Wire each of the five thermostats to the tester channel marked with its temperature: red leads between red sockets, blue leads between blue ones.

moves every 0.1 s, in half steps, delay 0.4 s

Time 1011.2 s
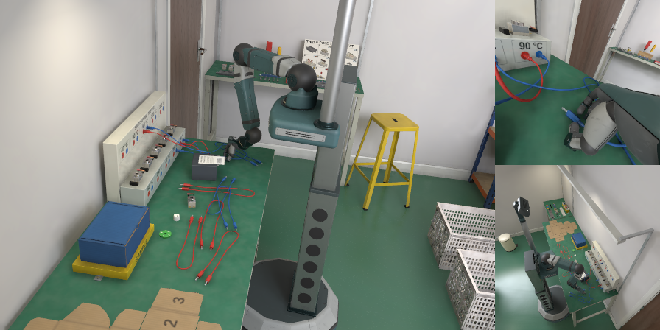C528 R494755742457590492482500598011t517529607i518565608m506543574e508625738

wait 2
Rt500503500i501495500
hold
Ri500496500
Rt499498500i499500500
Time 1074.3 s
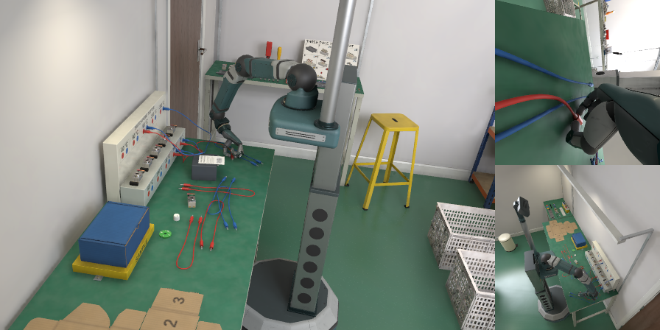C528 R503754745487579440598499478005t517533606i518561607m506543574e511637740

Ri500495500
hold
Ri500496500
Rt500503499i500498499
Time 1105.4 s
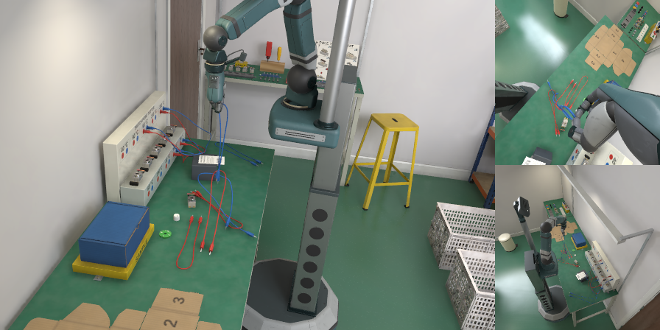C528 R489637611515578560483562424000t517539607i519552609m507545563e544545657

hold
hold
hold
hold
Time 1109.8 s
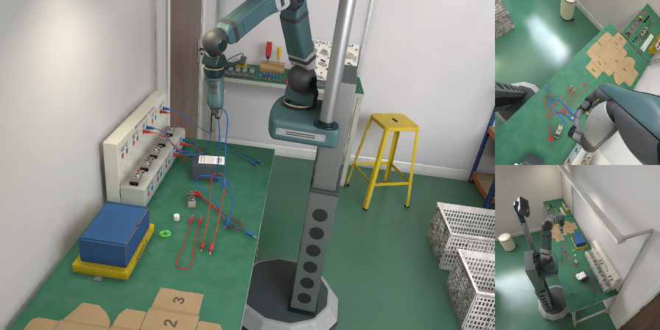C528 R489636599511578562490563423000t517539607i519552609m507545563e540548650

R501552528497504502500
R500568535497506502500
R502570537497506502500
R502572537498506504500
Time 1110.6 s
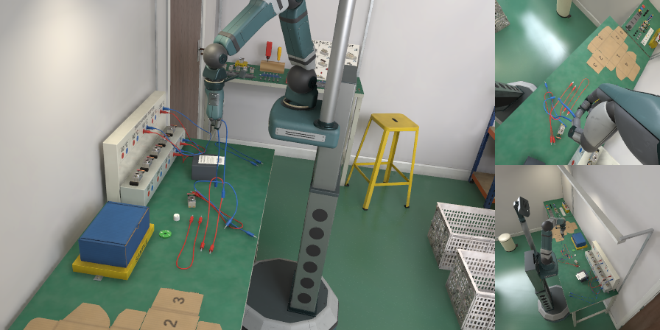C528 R489651606512579560486561422000t517539607i519552609m507545563e539548651

R502574529490496511500
R502570529491496512500
R501562525492496510500
R502536515
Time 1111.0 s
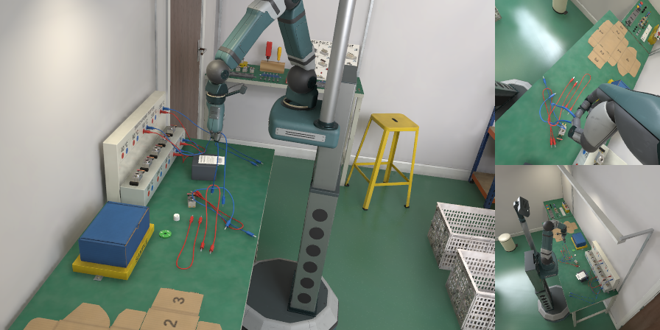C528 R489666612509582557483557420000t517539607i519552609m507545563e537549651

R501514506
hold
hold
R500498500500500500500
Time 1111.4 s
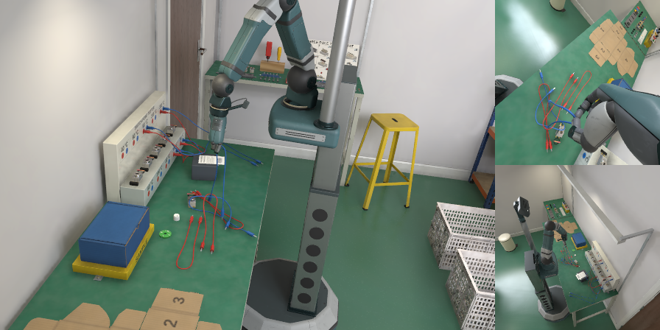C528 R489680618501585552481552417000t517539607i519552609m507545563e533550650

hold
R499500498
hold
R497500499
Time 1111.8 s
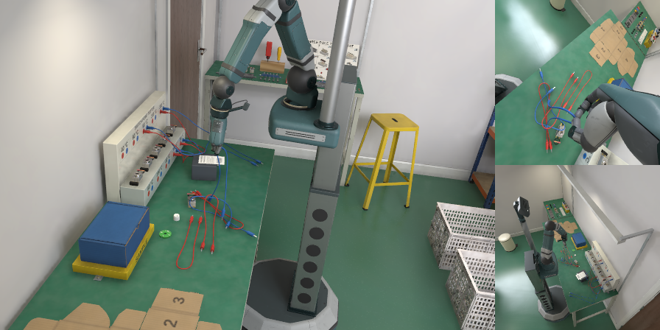C528 R489680618501585552481552416000t517539607i519552609m507545563e533551649

hold
hold
hold
R501516490498498504500
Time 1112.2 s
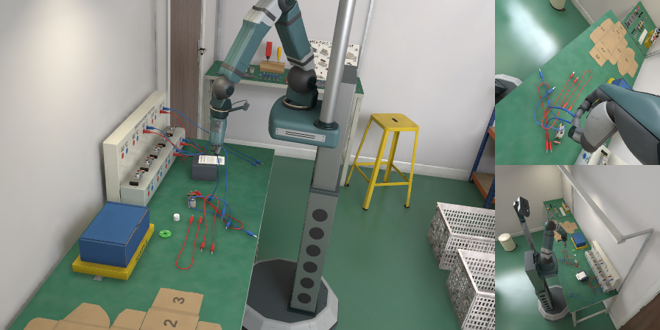C528 R489680618501585552481552416000t517539607i519552609m507545563e533551649

R503534482494496509500
R504546476492494510500
R504546476492494510500
R504544476494494509500
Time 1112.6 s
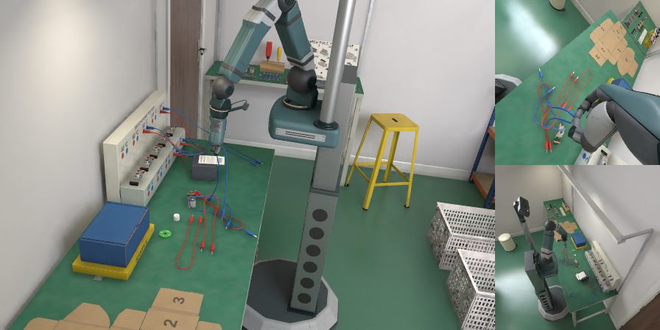C528 R489681618501585552481551416000t517539607i519552609m507545563e533551649

R503540479494494509500
R503526486
hold
R502500499498500501500
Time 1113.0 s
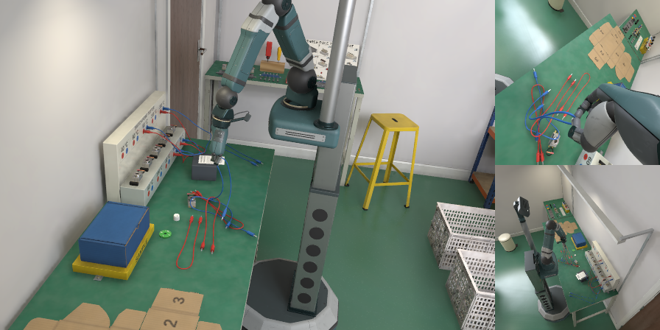C528 R489690613494588548481546413000t517539607i519552609m507545563e529554644

hold
hold
hold
hold
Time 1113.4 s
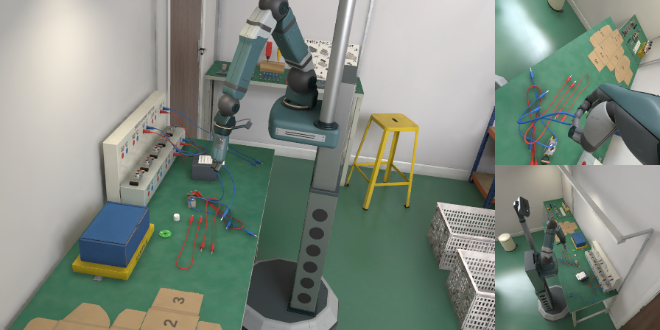C528 R489694610490589545482543412000t517539607i519552609m507545563e527557641

hold
R498484515504502495500
R496468531509504492500
R495458541510506489500
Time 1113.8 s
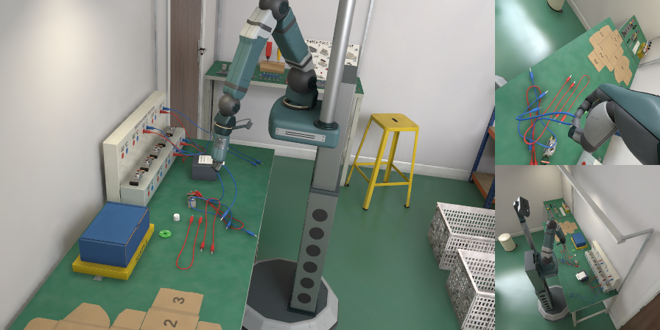C528 R489694610490589545482543411000t517539607i519552609m507545563e527557641

R494460544510506489500
R492464545511506488500
R492466547510506486500
R491468550510508486500
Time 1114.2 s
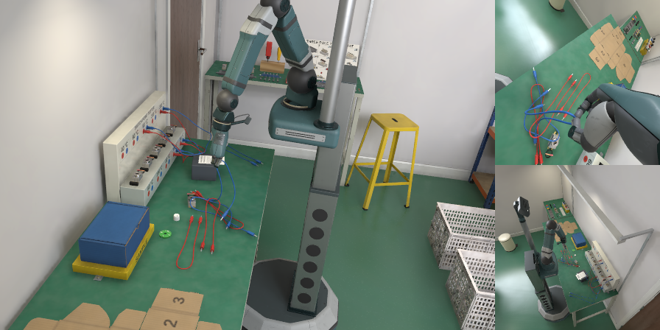C528 R489690614494587548482547413000t517539607i519552609m507545563e528555643

R492472552510508486500
R493474554509508485500
R490474553509508485500
R490474553509510485500
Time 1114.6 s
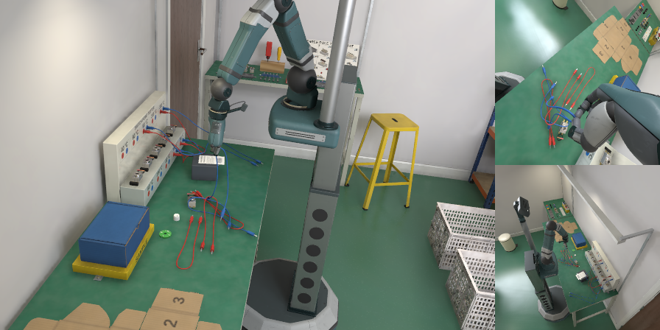C528 R488682624503584555482554418000t517539607i519552609m507545563e530552649

R489476551508512486500
R488474550506512487500
R489470547506512487500
R492460536504510488500
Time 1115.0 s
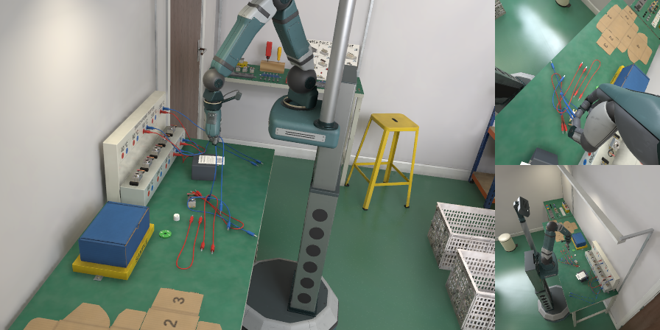C528 R487677635515579559483561423000t517539607i519552609m507545563e530550654

R495450522504508491500
R500444507503504493500
R502442499503502493500
R501440497503502493500
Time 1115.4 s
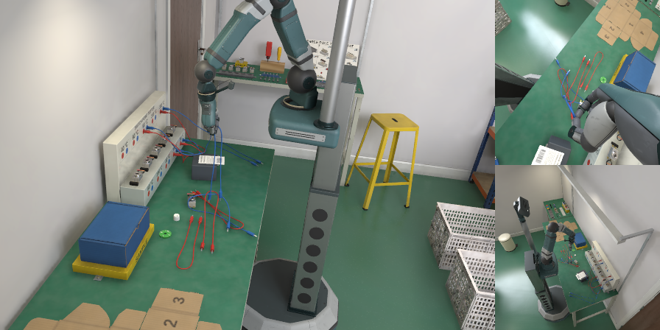C528 R485671645527574561483566427000t517539607i519552609m507545563e529550659

R499440498502504496500
R500444500502504496500
R500448500502502496500
R502468499
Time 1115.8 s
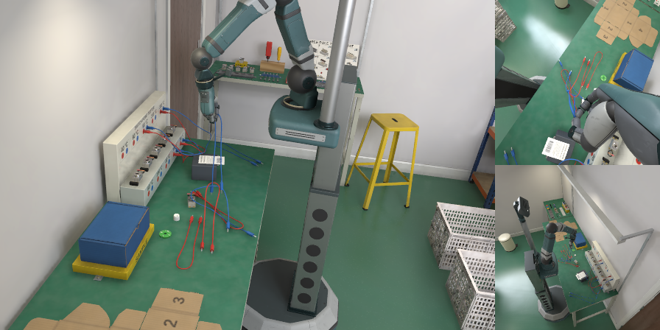C528 R485659647532572562484568429000t517539607i519552609m507545563e533548662

hold
hold
R500500500
hold
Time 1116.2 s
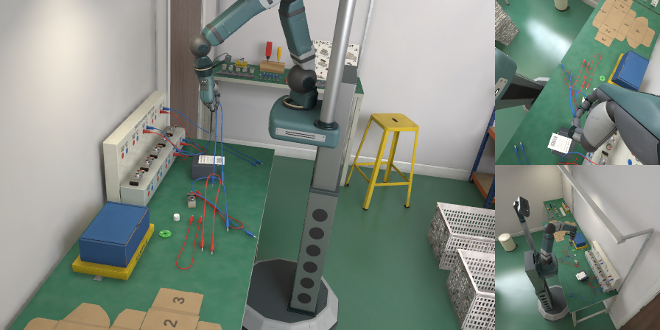C528 R485648647535570562484570430000t517539607i519552609m507545563e538546664

hold
hold
R503504501
R514522496502502499500
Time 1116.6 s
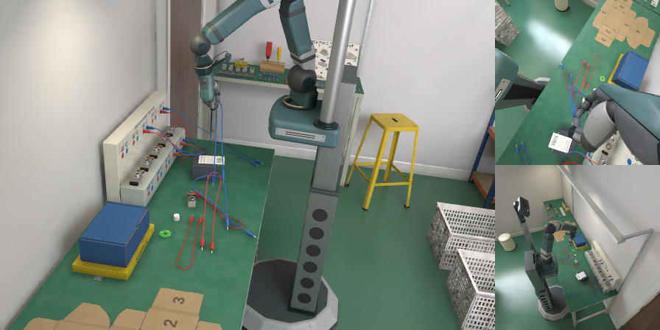C528 R485648647536570562484570430000t517539607i519552609m507545563e538545664

R526544489
R533556484503502501500
R535560485
R536560490501502502500
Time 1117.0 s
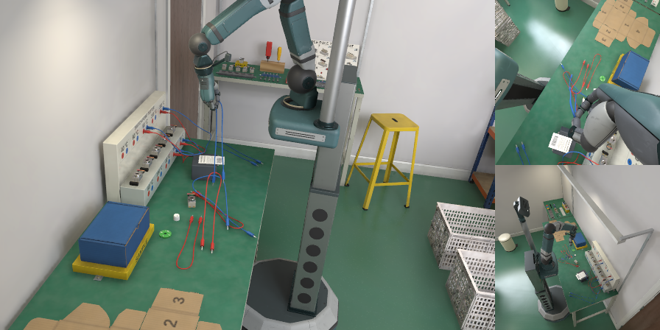C528 R485648647536570562484570430000t517539607i519552609m507545563e538545664

R536560490501502502500
R537560487503502501500
R537558484503502498500
R539556483506502494500
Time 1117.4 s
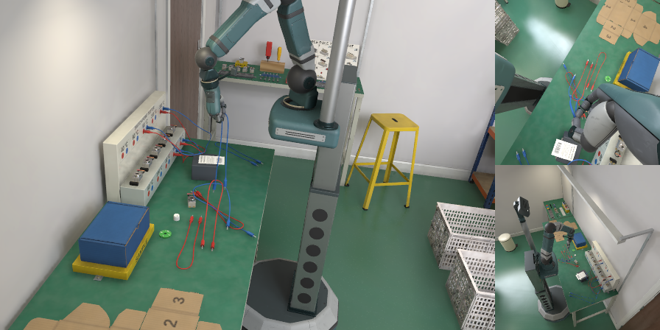C528 R492660644537569563484571432000t517539607i519552609m507545563e536546661

R539556483509502492500
R539556483511502491500
R541556482512504493500
R541554482512502493500
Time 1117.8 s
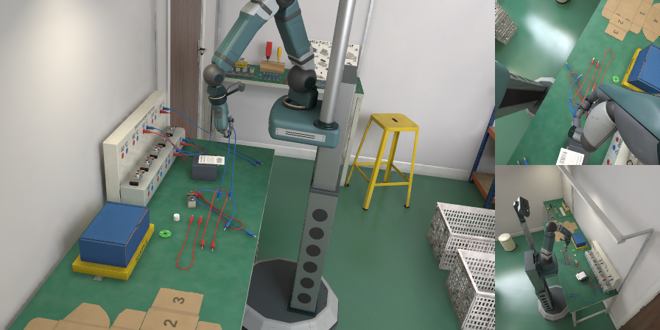C528 R500672640538567564483573434000t517539607i519552609m507545563e533549657

R541554482512502493500
R538552481513500494500
R533548484511500495500
R521530492
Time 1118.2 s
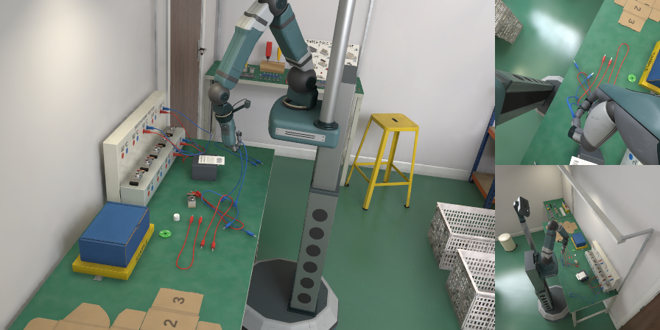C528 R508682637542560568486578439000t517539607i519552609m507545563e526554648

hold
hold
hold
hold
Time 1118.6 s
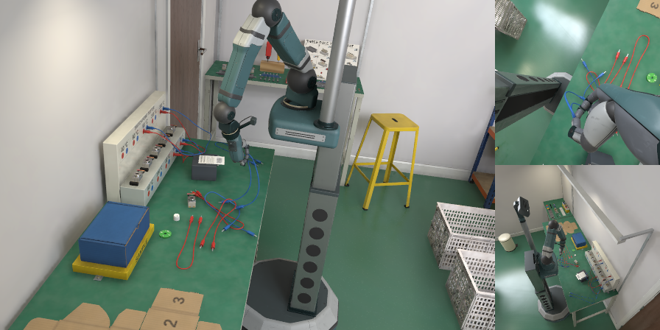C528 R517693632545551573490585448000t517539607i519552609m507545563e522562637

hold
R512500493505500497500
R523500488511500495500
R529500482513498494500
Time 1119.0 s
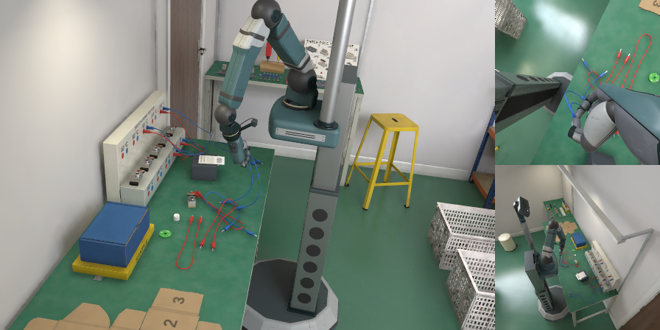C528 R517693632545551573490585448000t517539607i519552609m507545563e521563636

R529500482513498494500
R528500485514498496500
R525500487514500496500
R515500491
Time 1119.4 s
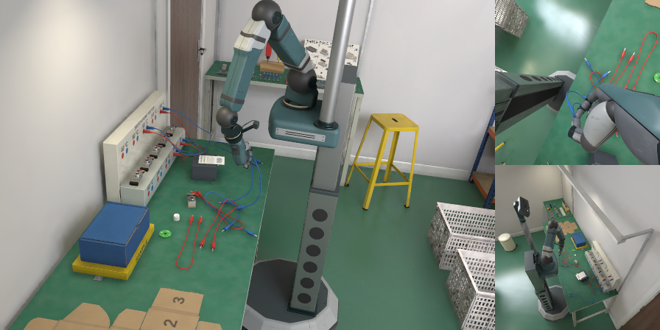C528 R520693631546546576492587452000t517539607i519552609m507545563e522564634

hold
hold
hold
hold
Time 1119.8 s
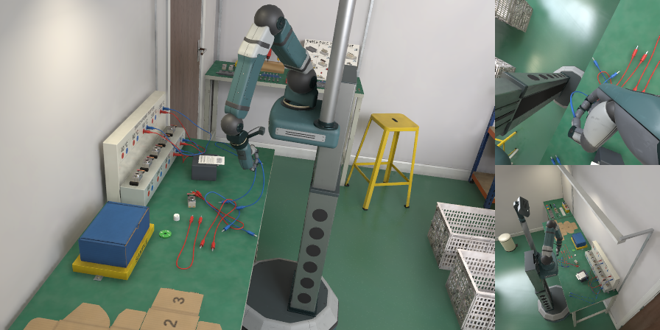C528 R526693627547537580495592460000t517539607i519552609m507545563e524567628

R491510475499494498500
R483518449498488497500
R477524437498484497500
R476526435498486497500
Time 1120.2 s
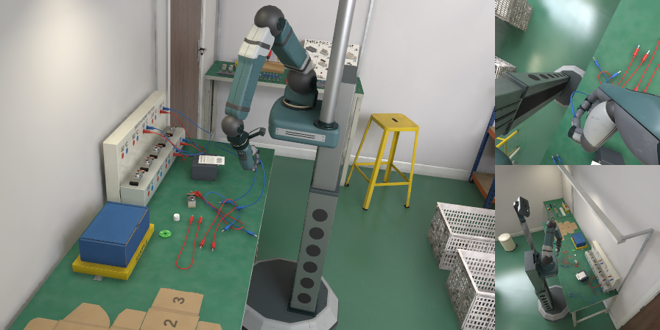C528 R526693627547537580495592461000t517539607i519552609m507545563e524567627

R477528437498486497500
R477530437497488499500
R480534437498492501500
R481538439
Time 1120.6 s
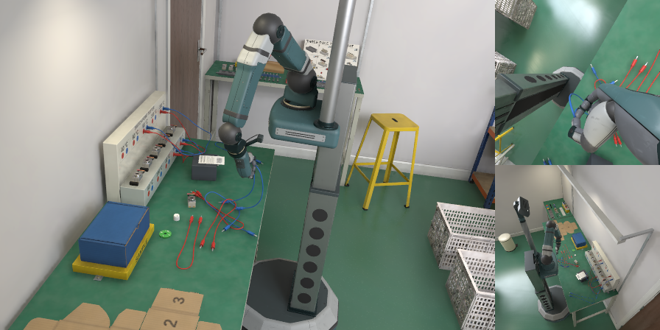C528 R522697617540537584500591460000t517539607i519552609m507545563e523572622

R483540442501498502500
R483542442501498502500
R483542442
R483544442499500503500
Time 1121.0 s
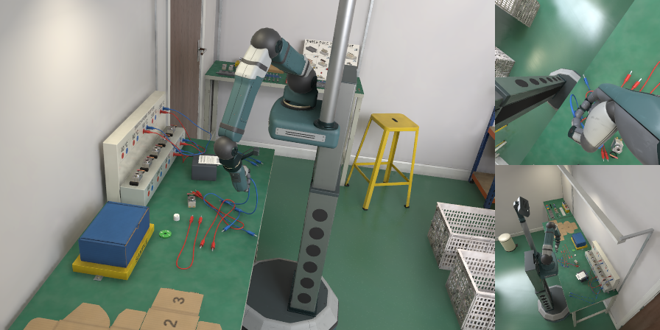C528 R518703604535537586504591459000t517539607i519552609m507545563e522582614

R486542443499500503500
R488542442498498504500
R489542441495496503500
R490544443493494504500
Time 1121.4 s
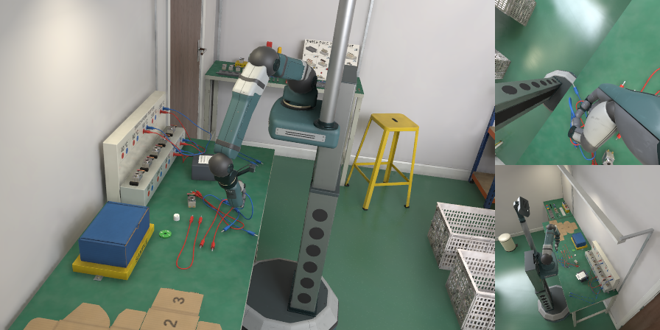C528 R514712592533537587503592460000t517539607i519552609m507545563e521595607

R492542446491496505500
R494536452491496505500
R495522470
hold
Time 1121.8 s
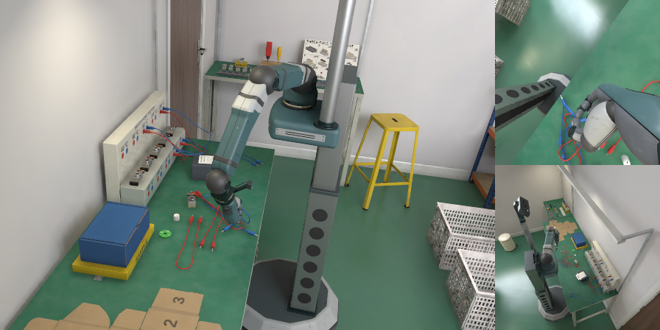C528 R512721580531539587502591459000t517539607i519552609m507545563e522609601

hold
hold
hold
R500500500
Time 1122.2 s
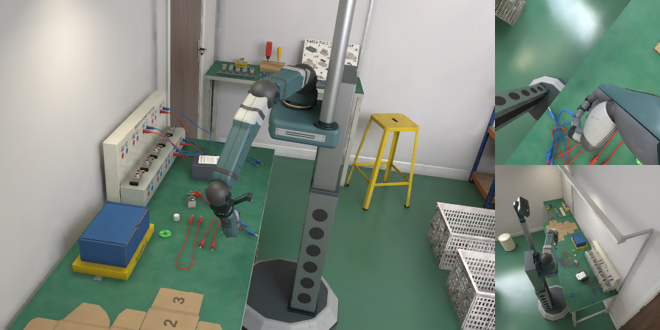C528 R510727571528543586501589455000t517539607i519552609m507545563e523619599

R498484508496498500500
R496458524491498501500
R493434537486498504500
R492422545484498505500
R491418546484496505500
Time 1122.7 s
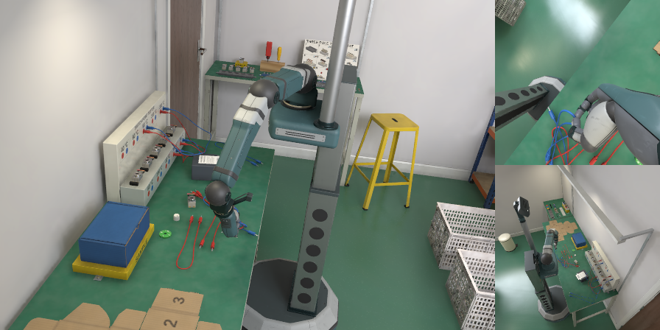C528 R510727572528543586500589455000t517539607i519552609m507545563e523619599

R491418546484496505500
R492420547486496504500
R491420550488498503500
R490424553492500503500
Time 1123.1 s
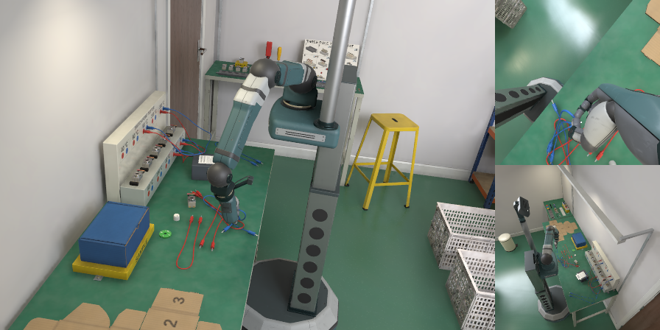C528 R509716578525551582499585447000t517539607i519552609m507545563e523600604

R490428556496500500500
R489432558498500497500
R487432560500502496500
R486432558
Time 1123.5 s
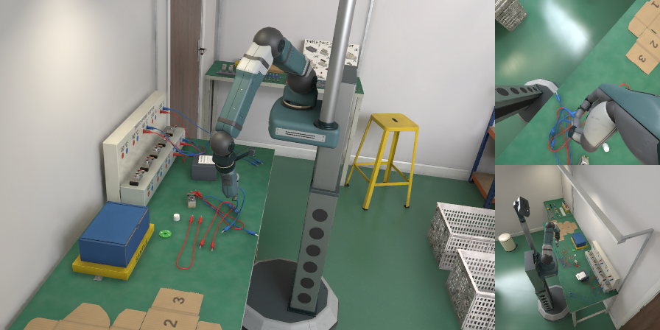C528 R507700588521561577498579438000t517539607i519552609m507545563e525579615

R487430555500502496500
R491424546
R493418535499498498500
R497418521499496498500
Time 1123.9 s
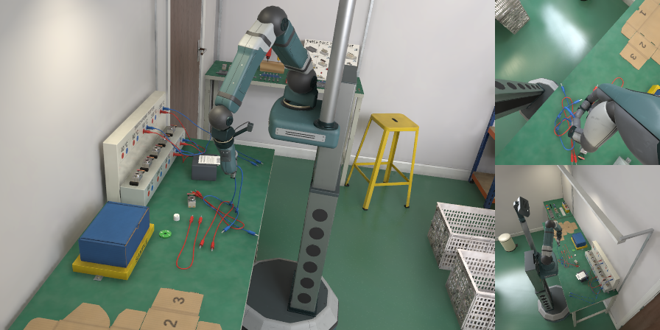C528 R504686600522563575498577436000t517539607i519552609m507545563e527566627

R497422514499494498500
R497442507501494497500
R499472503
hold
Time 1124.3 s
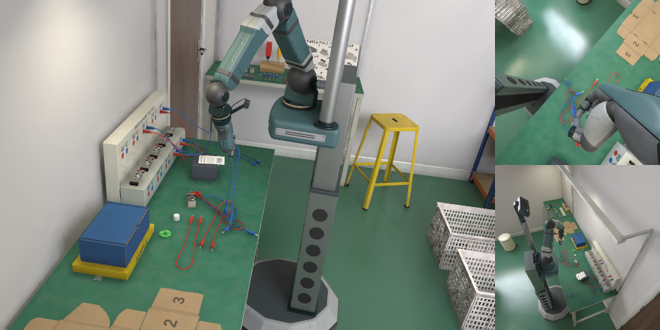C528 R502670609524563574499576435000t517539607i519552609m507545563e531556638

hold
hold
hold
hold
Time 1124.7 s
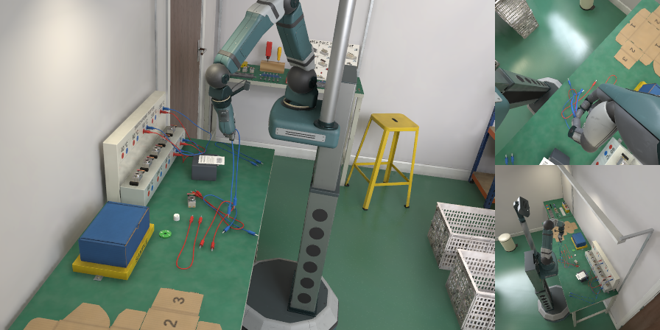C528 R501659612522564574502575434000t517539607i519552609m507545563e535552644

hold
hold
hold
R501500502
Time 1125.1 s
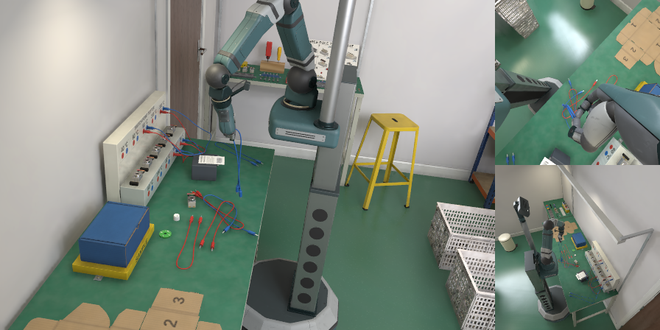C528 R501659612522563574502576435000t517539607i519552609m507545563e535552644

hold
hold
hold
hold
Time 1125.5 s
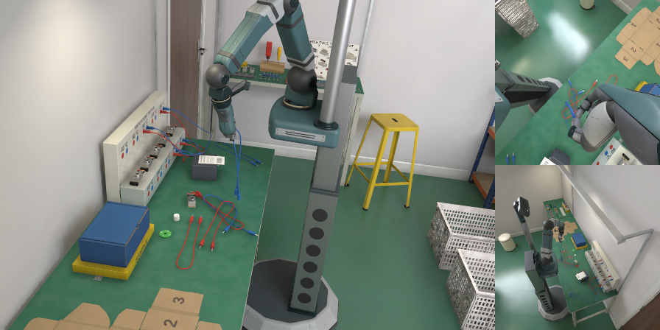C528 R501659612522563574502576435000t517539607i519552609m507545563e535552644

hold
hold
hold
hold
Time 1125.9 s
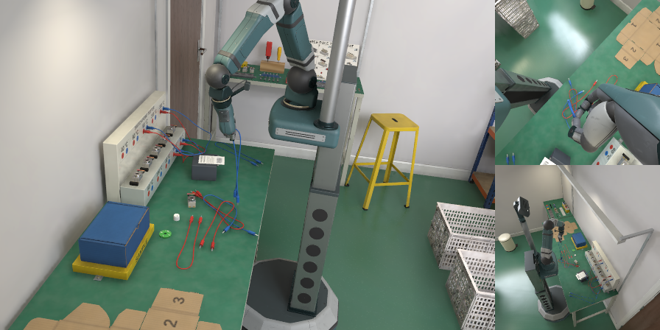C528 R501659612522563574502576435000t517539607i519552609m507545563e535552644

hold
hold
hold
hold
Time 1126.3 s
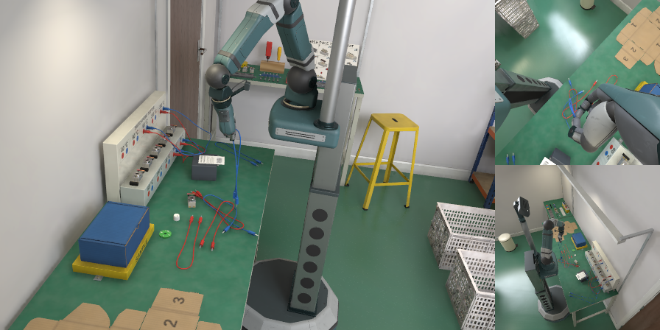C528 R501659612522563574502576435000t517539607i519552609m507545563e535552644

hold
hold
hold
hold
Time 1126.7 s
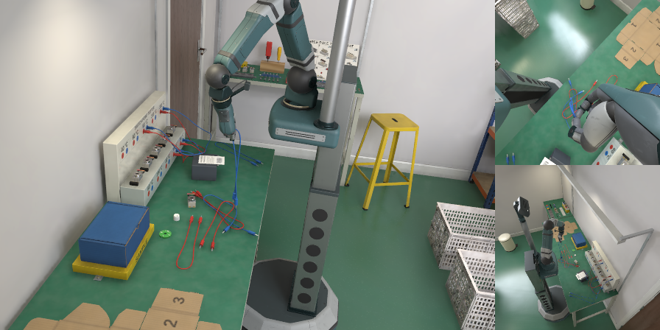C528 R501659612522563574502576435000t517539607i519552609m507545563e535552644

hold
hold
hold
hold
